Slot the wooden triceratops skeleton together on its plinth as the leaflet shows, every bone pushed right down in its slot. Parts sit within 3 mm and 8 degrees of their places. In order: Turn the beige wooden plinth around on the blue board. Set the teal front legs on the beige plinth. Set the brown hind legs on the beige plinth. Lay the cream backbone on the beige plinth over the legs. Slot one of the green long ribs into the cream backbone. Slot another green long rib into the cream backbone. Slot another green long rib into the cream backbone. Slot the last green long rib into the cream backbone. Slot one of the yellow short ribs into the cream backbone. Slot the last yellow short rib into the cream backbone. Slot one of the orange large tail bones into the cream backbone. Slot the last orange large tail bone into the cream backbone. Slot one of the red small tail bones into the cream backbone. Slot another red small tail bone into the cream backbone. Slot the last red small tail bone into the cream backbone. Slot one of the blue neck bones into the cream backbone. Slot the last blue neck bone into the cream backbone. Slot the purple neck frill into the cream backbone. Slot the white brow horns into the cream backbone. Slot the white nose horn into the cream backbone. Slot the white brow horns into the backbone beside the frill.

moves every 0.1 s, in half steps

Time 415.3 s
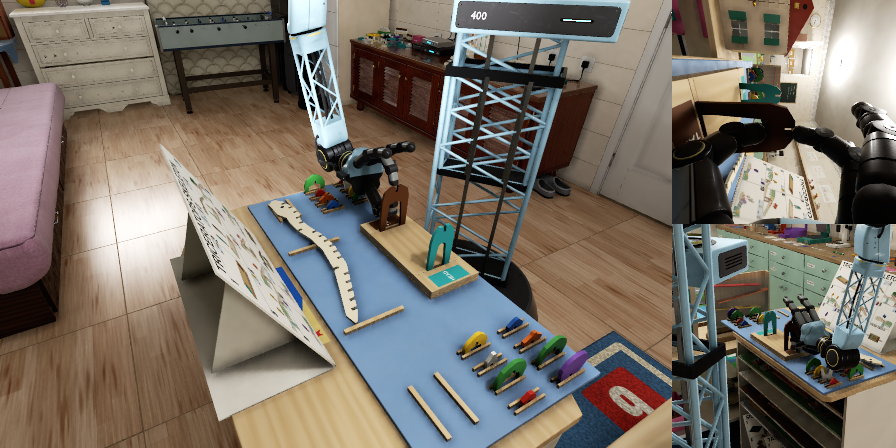C534 R530609446547493412497400506032t500465659i530595676m500521660r470594676e484498510

Rt500493509i500512494m500507500r500512494
Ri500517491m500510500r500516491
Rt500495504i500516490m500510500r500520488
Rt500497501i500515490m500507499
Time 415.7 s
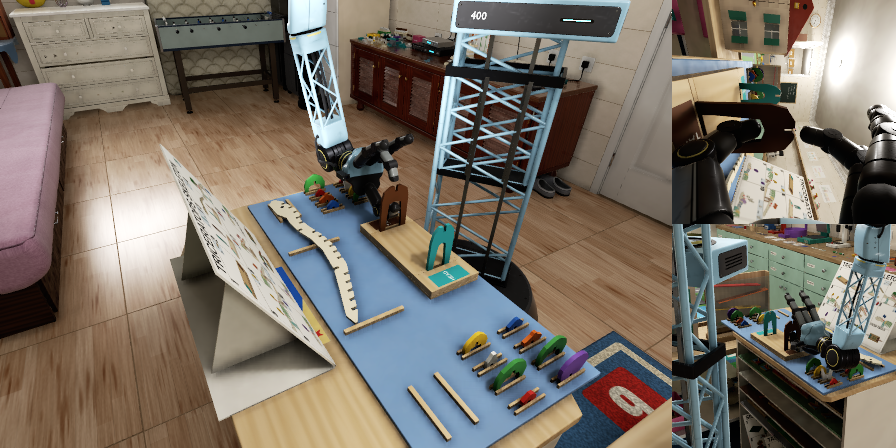C534 R530609446547493412497400506050t500458667i530612666m500531661r470613665e484498510

Rt500498499i500513491r500510493
R499500502t500499498i500509493r500508494
R493500515t500503495i500504496r500507495
R485498531t500504494i500503497
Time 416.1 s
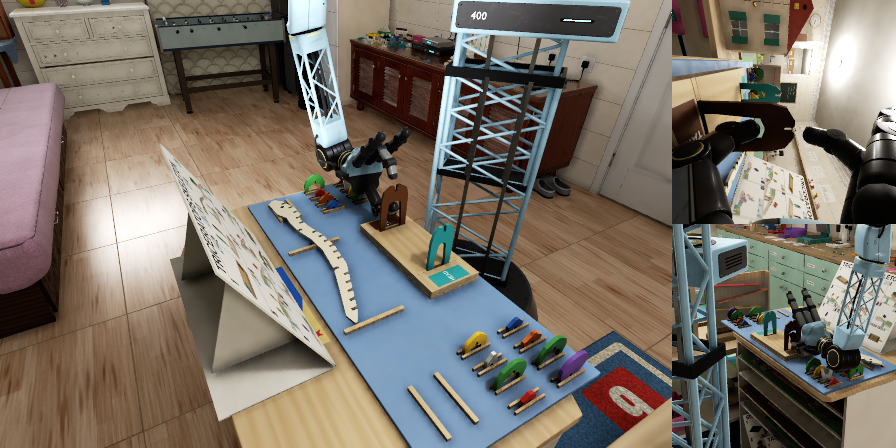C534 R529609448547493412497400506052t500458665i530620661m500533660r470624657e484498511

R475496546t500504494
R469494556t500503496i500505496
R460488565502496501500t500503497i500505496r500501499e492482538
R454480570502492501500i500503497
